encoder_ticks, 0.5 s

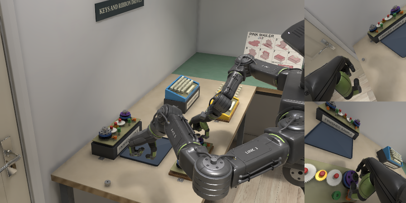R joints 89 40 -110 125 43 -87 114, 434 -157 890, -1 -1 -100, 93 -37 -1, 22, tips 17 21 107, 17 73 108, 6 44 72, -10 41 62, -22 40 56. L joints 85 60 -81 112 59 -73 56, 517 256 1000, 0 -1 -100, -100 -2 0, 11, tips 17 -28 106, 18 -66 108, 6 -43 74, -10 -40 66, -21 -39 59. Torso joints 425. Base. Camera 66 1184 1687, 37 -83 -41, -91 -41 0
3065,2508,796,3468,2540,1053,3340,22,17,21,107,17,73,108,6,44,72,-10,41,62,-22,40,56,3011,2735,1130,3325,2725,1218,2684,11,17,-28,106,18,-66,108,6,-43,74,-10,-40,66,-21,-39,59,425,0,0,2048

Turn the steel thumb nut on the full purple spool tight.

3200,2660,638,3441,2604,1602,2687,22,17,21,107,17,72,108,6,44,74,-10,41,65,-21,40,59,3012,2735,1131,3323,2727,1217,2682,12,17,-27,107,18,-66,108,6,-44,74,-10,-40,66,-21,-39,59,423,0,0,2048
